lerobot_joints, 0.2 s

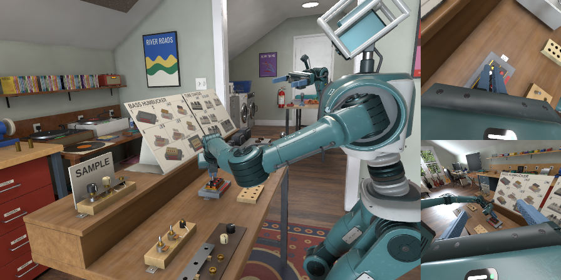R joints 14 50 45 144 -72 74 -3, 314 -231 414, 64 75 -13, 76 -63 13, 110. L joints 66 32 -76 88 -101 53 -14, 554 30 68, 27 -56 -78, -90 -43 0, 8. Torso joints 387. Base. Camera 127 990 458, 40 -89 -23, -92 -40 -5
{"right_j1.pos": 14.2, "right_j2.pos": 49.8, "right_j3.pos": 45.2, "right_j4.pos": 143.8, "right_j5.pos": -72.1, "right_j6.pos": 74.5, "right_j7.pos": -3.0, "right_grip.pos": 100, "left_j1.pos": 66.4, "left_j2.pos": 31.7, "left_j3.pos": -75.9, "left_j4.pos": 87.5, "left_j5.pos": -101.4, "left_j6.pos": 52.6, "left_j7.pos": -13.8, "left_grip.pos": 7, "t1.pos": 387.1, "forward.pos": 0.0, "left.pos": 0.0, "turn_left.pos": 0.0}

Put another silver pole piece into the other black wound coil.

{"right_j1.pos": 14.2, "right_j2.pos": 49.8, "right_j3.pos": 45.2, "right_j4.pos": 143.8, "right_j5.pos": -72.1, "right_j6.pos": 74.5, "right_j7.pos": -3.0, "right_grip.pos": 100, "left_j1.pos": 65.9, "left_j2.pos": 31.6, "left_j3.pos": -76.1, "left_j4.pos": 87.2, "left_j5.pos": -101.7, "left_j6.pos": 52.1, "left_j7.pos": -14.0, "left_grip.pos": 0, "t1.pos": 387.1, "forward.pos": -0.1, "left.pos": -0.1, "turn_left.pos": 0.0}
